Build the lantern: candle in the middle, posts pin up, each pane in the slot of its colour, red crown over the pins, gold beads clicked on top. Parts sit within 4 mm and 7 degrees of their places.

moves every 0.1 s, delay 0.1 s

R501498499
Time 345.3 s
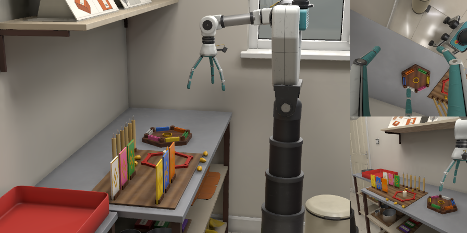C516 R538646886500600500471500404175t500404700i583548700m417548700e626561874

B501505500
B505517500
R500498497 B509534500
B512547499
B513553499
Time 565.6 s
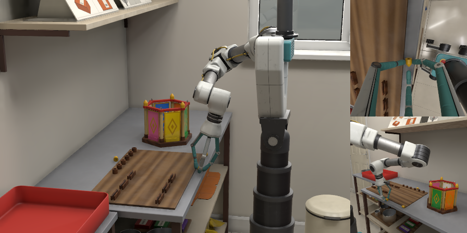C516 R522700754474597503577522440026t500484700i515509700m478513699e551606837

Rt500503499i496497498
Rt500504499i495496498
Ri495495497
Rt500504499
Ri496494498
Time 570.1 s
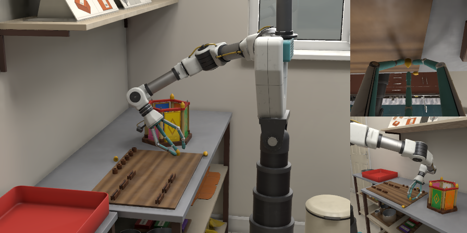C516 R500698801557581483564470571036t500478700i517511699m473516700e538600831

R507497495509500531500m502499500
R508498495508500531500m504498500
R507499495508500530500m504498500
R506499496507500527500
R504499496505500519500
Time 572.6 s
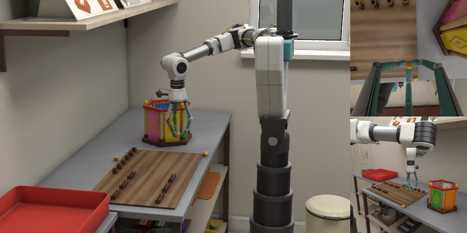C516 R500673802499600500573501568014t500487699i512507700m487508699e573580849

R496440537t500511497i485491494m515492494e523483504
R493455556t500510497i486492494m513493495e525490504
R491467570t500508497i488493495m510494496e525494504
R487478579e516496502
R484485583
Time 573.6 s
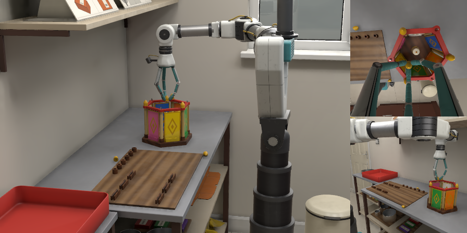C516 R487651854500600499573501568014t500487699i512507699m487507699e577575850

R457497564
R465503550
R475507535m515491494
R486507518
R494504508t500509497i487492495m513492495
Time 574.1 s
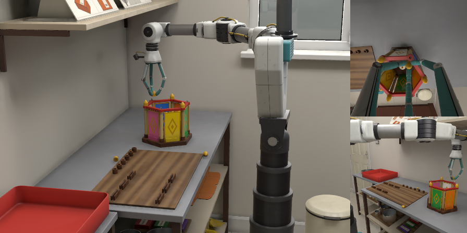C516 R472653877500600499573501568014t500488699i511507699m487507699e555576843

Rt500507498i489493496m511494496
hold
hold
R501498498501500500500
hold
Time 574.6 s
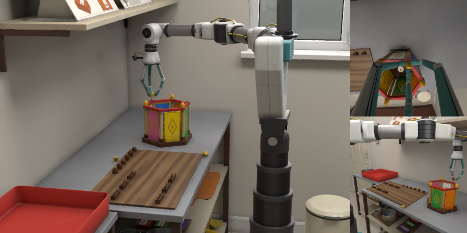C516 R471653878500600500573500568014t500487699i512507699m487507699e554576843

hold
R500498498500500499500
R498498497500500497500
R497499497500500496500
hold
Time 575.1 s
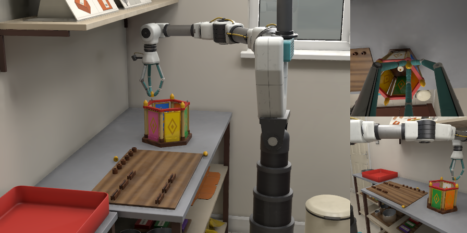C516 R470653878502600500573498568014t500487699i512507699m487507699e551576842

R500500498
R502502498
R502504498
R501505498
R501505498
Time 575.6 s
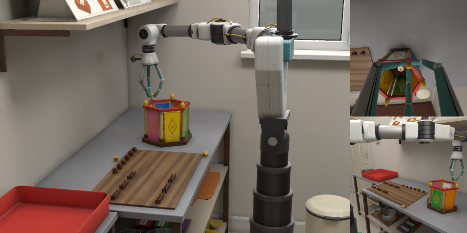C516 R470655878504600500573497568014t500487699i512507699m487507699e550577841

R501505498
R501506498
R501505498
hold
hold
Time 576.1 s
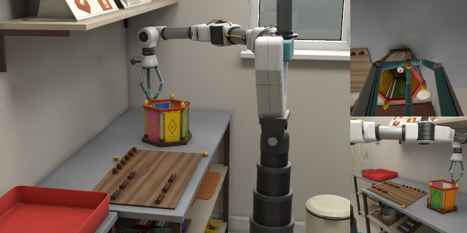C516 R470657878504600500573497568014t500487699i512507699m487507699e550578841

hold
hold
hold
R502498498
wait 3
Rt500506498i491495497m508496497
R501497498t500502499i497498499m503499499
Rt500499500i501500500m499500500
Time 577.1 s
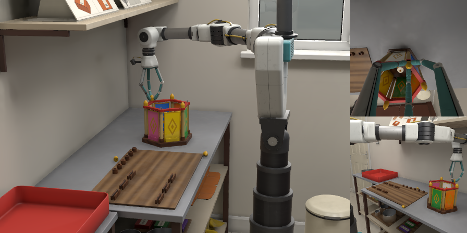C516 R470657878504600500573497568015t500487699i512507699m487508699e550578841

R502496498t500499500i501501500m499500500
R502494498t500498500i501501500m498501500
R502492499t500498500i502501500m498501500
R502485499500500502500t500497500i503501500m497502500
R503481499500500504500t500497500i503501500m499501500
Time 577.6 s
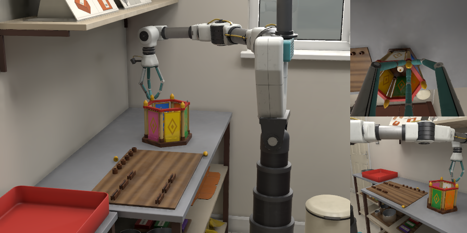C516 R471656878504600500573497568021t500484699i515508700m485509699e551577841

R503483499i502501500
R503489498t500498500
R501495498500500501500i500501500m499500500
hold
hold
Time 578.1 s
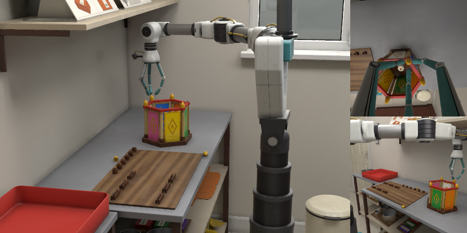C516 R471652878500600500573500568026t500481699i517510700m483510699e554575843

hold
Rt500517498i483490496m517490496
hold
Rt500514499i487492497m514492497
hold
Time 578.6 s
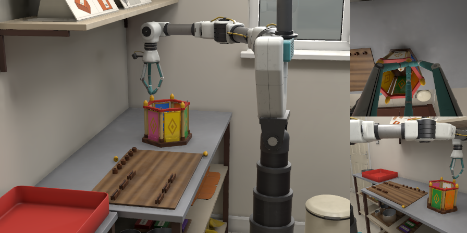C516 R471651878500600500573500568000t500494698i505503698m495503697e554575843

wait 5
R501504499
R501510499
R502515499
R502516499
R502516499t500506498i492495497m508495498
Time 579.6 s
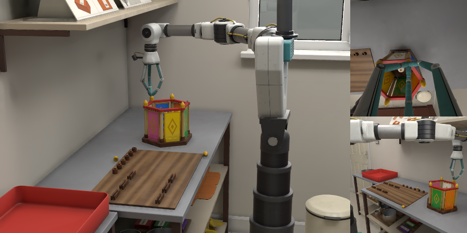C516 R471653878499600500573500568000t500495699i505503697m496503697e554576843

R502514500t500509497i488493496m511493497
R501507501t500512496i483491494m515491495
R502500501t500514495i480490493m518489494
R502499501t500517494i479489492m520488492
R502499500t500518493i477489490m522487490
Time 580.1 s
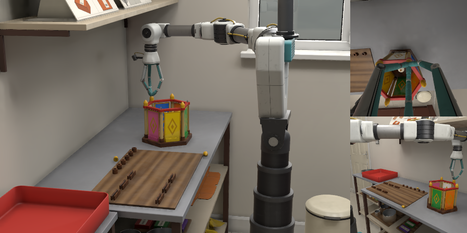C516 R470653878500600500573500568000t500496699i504502698m496502698e553577843

Rt500502499i496498498m504498498
hold
hold
Rt500505499
Rt500490501i507504502m493504501
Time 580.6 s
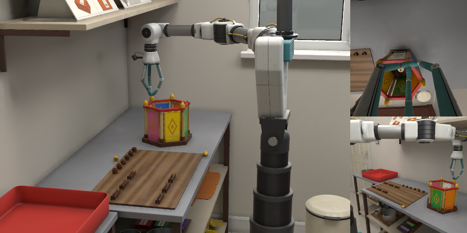C516 R471653878500600500573500568000t500495699i504503698m496503698e554576843

R502499499t500485501i513507502m488506501
R502498499t500480501i517510502m484509501
Rt500487500i513507500m488507500
R502495498m493504500
R501494498i502501500
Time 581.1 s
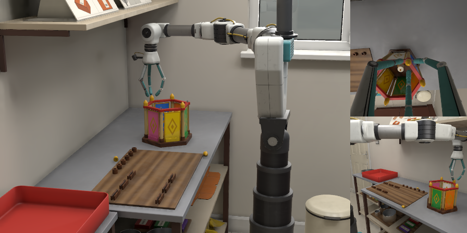C516 R471653878500600500573500568038t500474699i522513699m479512699e554576843

R501489497e497493498
R500483495e497491498
R496480486
R490484473500501499500
R481493455500502497500
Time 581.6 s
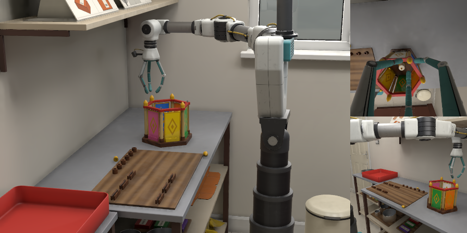C516 R470648875500600500573500568039t500474699i522513700m478513699e554573843

R473503437500503496500
R468512425501504495500
R466517419501504495500
R465520417501504495500
R465520417501504496500
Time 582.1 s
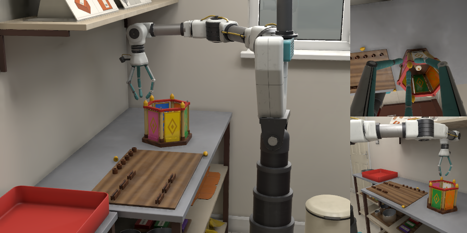C516 R459651851506600501576495565039t500474699i522513700m478513699e545573838

R465521417500504496500
R466521417500503496500
R466523418500503496500
R466526419501504496500
R467532423501504496500
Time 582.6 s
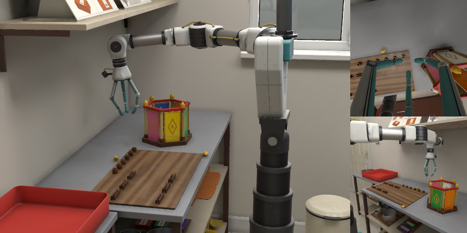C516 R445660818512599501578490561039t500474699i522513700m478513699e527578825

R471542429501503496500
R477553443501502497500
R485563460
R492564477
R497558490500501500500
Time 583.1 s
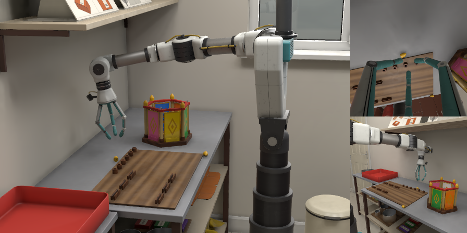C516 R434683793518598502580485558039t500474699i522513700m478513699e509592799

R500542496
R501524498
hold
hold
hold
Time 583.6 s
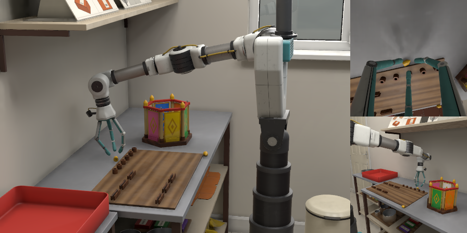C516 R434694792518598501581485557039t500474699i522513700m478513699e508598794

hold
R504510500500499501500
R505519500
R506520500
hold
R502503499
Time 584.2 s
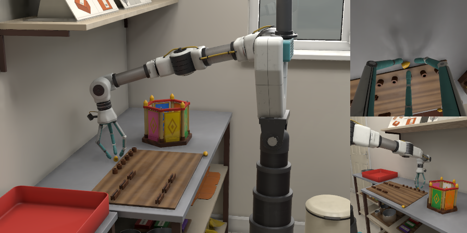C516 R435699792517599501580485558039t500474699i522513700m478513699e508601794

hold
hold
hold
Rt500511500m509495500
hold
Rt500508500
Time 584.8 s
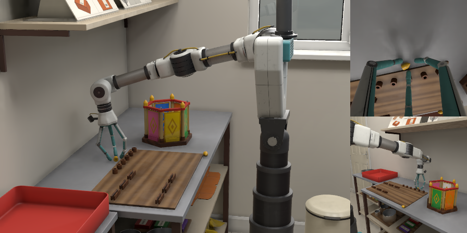C516 R435700792517599501580485558036t500476699i522513700m479512699e508602794

hold
Rt500502500m503497500
Rt500503500m504496500
Rt500504500m505495500
Rt500504499m505494499
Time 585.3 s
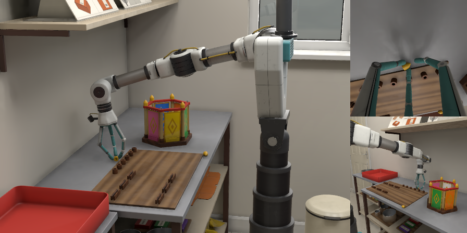C516 R435700792517599501580485558026t500484700i522513700m486509700e508601794

Rt500504498m505494498
Rm505493497
hold
hold
hold
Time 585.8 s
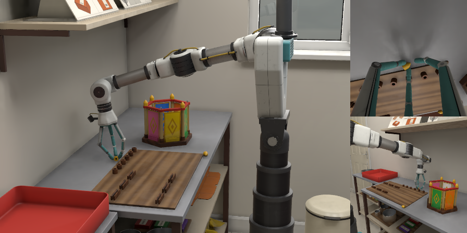C516 R435700792517599501580485558025t500485699i522513700m487508700e508601794

R502488498501499500500
R504477498502499500500
R514470500507499502500
R526471503512499503500e517468543
R542479507518499505500
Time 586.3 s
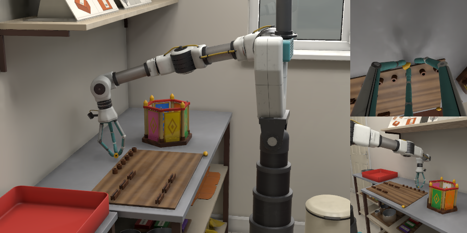C516 R437694793516599506580484558025t500484699i522513700m487508700e511595803

R554487509522498506500
R563495510527498508500
R572501511531497509500
R578505513534497509500
R582508514536497510500
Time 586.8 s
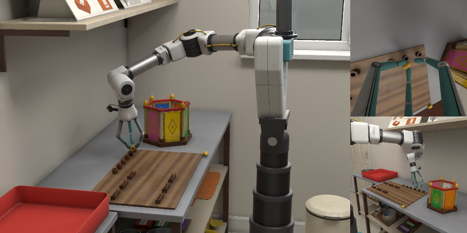C516 R455690799506593535580474554025t500484699i522513700m487508700e519584816

R578508515535497509500
R567507513531498508500
R551508509524498506500
R531512504
R515514501
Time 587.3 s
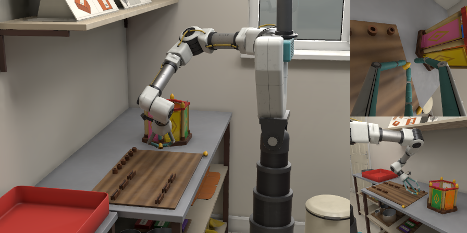C516 R485692808493567574583463542025t500484699i522513700m487508700e518585814

R505513500
R502510499501501500500
R501506496
R501504494
R501502494
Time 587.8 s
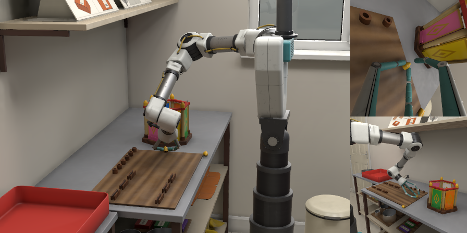C516 R487697808492564576583462540024t500485699i522513700m488508700e517588812

hold
hold
hold
R501500498t500500501m498499500
R501500497t500500501m499500500
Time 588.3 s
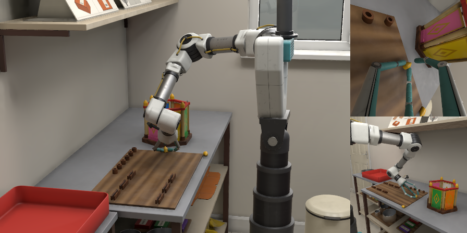C516 R487697807493564576583462540024t500485699i522513700m488508699e516589812

Rt500500499
R500498498499500500500t500499499i501501500
R500497500491500499500t500498499i502501500m499501500
R500495502482500498500t500497500i503502500m498501500
R500495504474500497500t500495500i504502500m495503500
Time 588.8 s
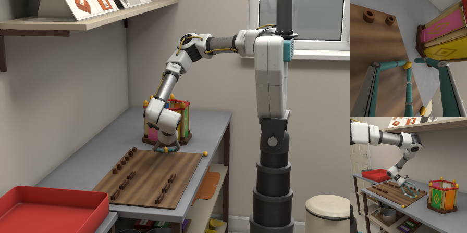C516 R488698806493566575583462541027t500483699i523513700m487509700e517588812

R501495505470500497500t500491501i506503500m490505500
R500496505468500497500i503502500
R500496505468500498500t500495500i500500499m494502500
R499497505467500498500i497499500m498500500
R500498506468500498500i497498500e557500536
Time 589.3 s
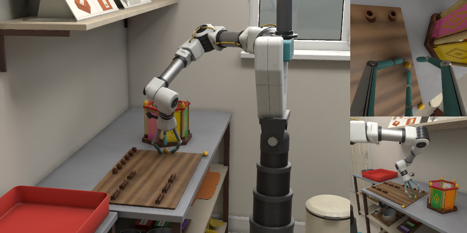C516 R488698806497590544582477553045t500473700i528516700m477514700e535581832

R499499506469500498500i496498500e552505529
R499500506471500498500e544508522
R499500504479500499500
hold
hold
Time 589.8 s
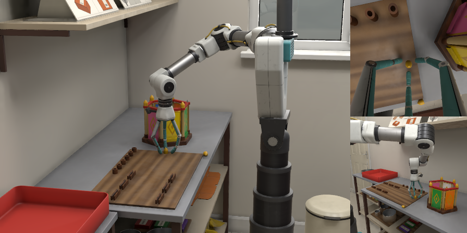C516 R488699806500600502581499558042t500472699i524514699m476514700e556583844

hold
hold
hold
Rt500505500i496497500m505497500
R502499500t500511500i491494500m510494500
Rt500512500i490494500m511494500
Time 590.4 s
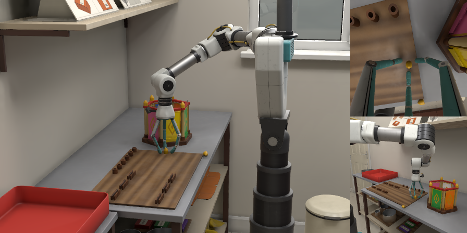C516 R487699806500600500581500558040t500474699i523513699m477513700e556583844

Rt500512500i490494500m510494500
Rt500503499i496498499m505497498
Rt500506497i491495496m510494496
Rt500510495i485492493m515491493
R501497499t500511496
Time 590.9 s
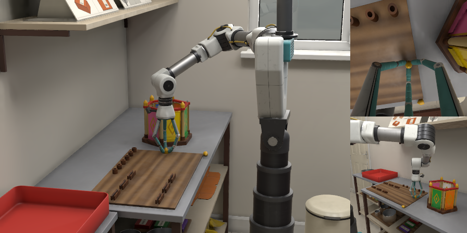C516 R488699807500600500581500558016t500486699i513507699m488507699e556583844

R506489501
R513478504t500510497i487492495
R528468511
R543461517
R557460523
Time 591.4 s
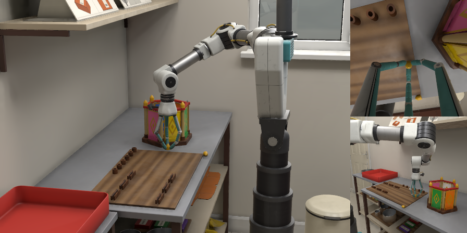C516 R491694808500600500581500558014t500487698i512507698m489507699e561581846

R564459526
R565460530
R562459534
R551459542
R537458549
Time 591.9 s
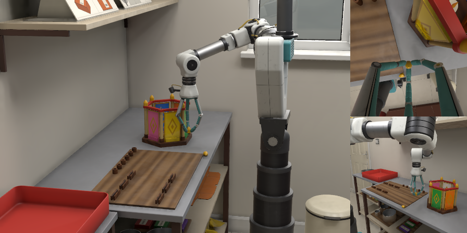C516 R515678820499600500581501558014t500487698i512507698m489507699e594577852

R517458557
R500458563
R487460567
R478462568
R476468564
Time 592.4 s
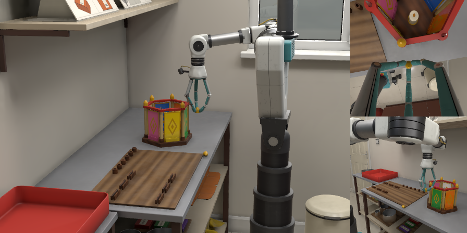C516 R522662843499600500581501558014t500487698i512507698m489507699e611578850

R477474558i488491495e473490504
R482485545e477491503
R487494532
R493500517
hold
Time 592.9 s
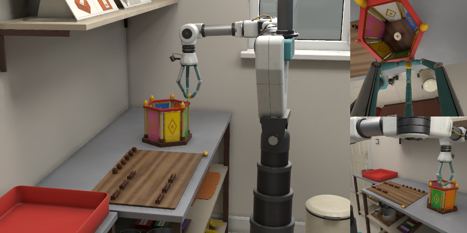C516 R513653866500600499581500558014t500487698i512506698m489507699e601574851

hold
R501498499501500500500
hold
hold
R500499498501500498500
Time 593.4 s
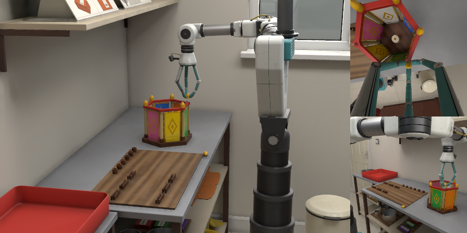C516 R513653868500600500581500558014t500487698i512506698m489507699e601574851

R499499498501500496500
R499499498501500495500
R499499498500500496500
R500500498
R501502498i487492495m513490494
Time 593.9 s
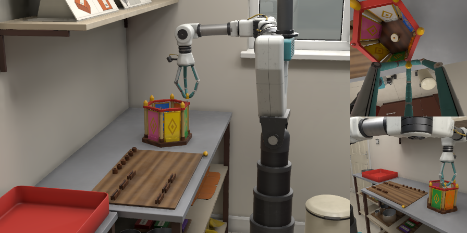C516 R513653867505600501581496558014t500487698i512506698m489507699e598573851

R501504498
R501505499
R501505499
R501506499
R501506498
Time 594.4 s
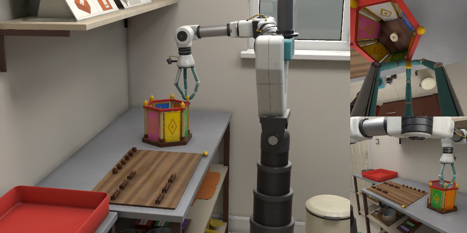C516 R513656867505600501581495558014t500486698i512506698m489506699e597574851

R500505498
hold
hold
R501499499
hold
hold
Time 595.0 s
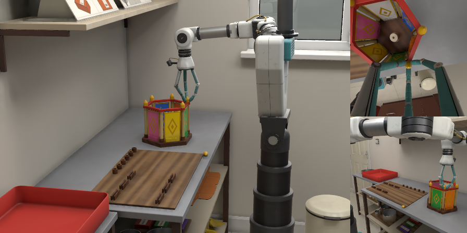C516 R513658867505600501581496558014t500486698i512506698m489506699e597574851

Rt500506498i492495497m508495497
R501498498t500501500i499499500m501499500
R501497498t500499500i501500500m499500500
R501496498t500499500i501501500m499501500
R501495499t500498500i502501500m498501500
R500492499
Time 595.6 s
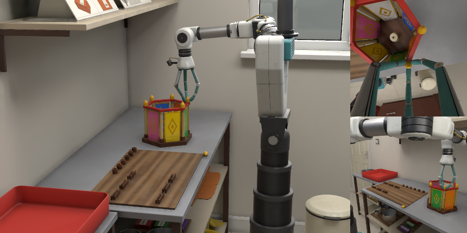C516 R513657867505600501581495558019t500484698i514508699m487508699e597574851

R501486499500500503500
R502480499500500505500t500499500i501501500m498501500
R503482499500500505500t500498500i501501500
Ri502501500m498501500
Rt500498501i501501501
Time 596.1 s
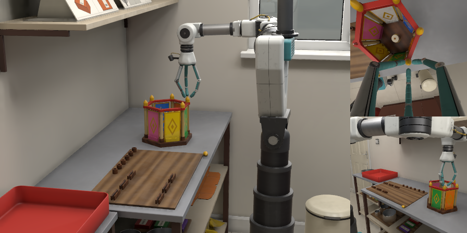C516 R513652868501600501581499558023t500482699i516509699m484509699e600574851

Rm499501500
hold
hold
Rt500518498i483491496m517491497
hold
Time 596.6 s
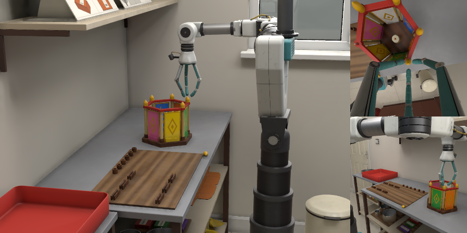C516 R513651868500600501581499558025t500481699i516509700m483510699e601574851

hold
hold
Rm505497498
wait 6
R500498499
hold
hold
hold
R500504498
R500510498
R500515498
